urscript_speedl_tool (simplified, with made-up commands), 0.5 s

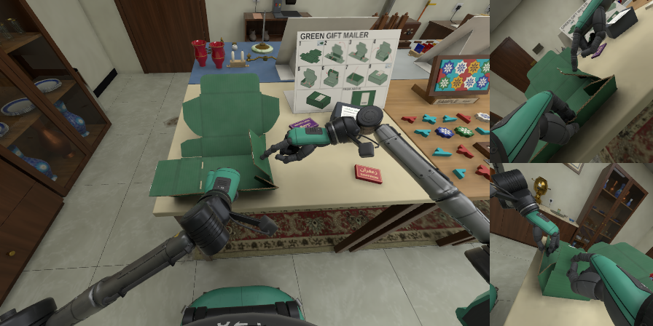R 114 401 326, -37 92 -12, -91 -34 25, 0, tips 33 78 94, 29 112 120, 6 40 64, -10 37 59, -22 38 54. L -33 438 259, -2 95 32, -14 31 -94, 0, tips 16 -40 123, 21 -53 126, 5 -51 124, -12 -47 121, -28 -50 109. Base. Head -3 43. Camera 1282, 1 77 63, 100 -1 0

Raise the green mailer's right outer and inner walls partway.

right: speedl(in_tool([-0.029, -0.127, -0.079, 0.03, -0.01, 0.01]), a=5)
right: rq_move(255)
right: set_thumb([0.000, 0.000, 0.000])
right: set_index([-0.001, -0.002, 0.001])
right: set_middle([0.000, 0.000, 0.000])
right: set_ring([0.000, 0.000, 0.000])
right: set_little([0.000, 0.000, 0.000])
left: speedl(in_tool([0.000, 0.000, 0.000, 0.00, 0.00, 0.00]), a=5)
left: rq_move(255)
left: set_thumb([0.000, 0.000, 0.000])
left: set_index([0.000, 0.000, 0.000])
left: set_middle([0.000, 0.000, 0.000])
left: set_ring([0.000, 0.000, 0.000])
left: set_little([0.000, 0.000, 0.000])
set_base([0.000, 0.000, 0.000])
set_head([0.00, 0.00])
